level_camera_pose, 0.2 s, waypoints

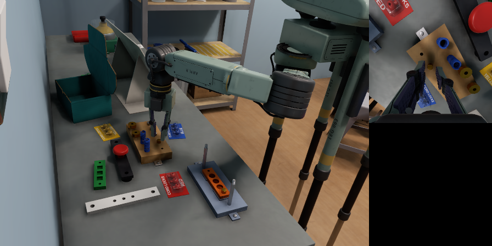R -43 542 841, 0 100 0, -98 0 21, 22. Base. Camera 611, 4 51 86, 100 -7 0
R489635460500600500402500521022 B500500500

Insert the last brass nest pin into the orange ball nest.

R489637460500600500405500530022
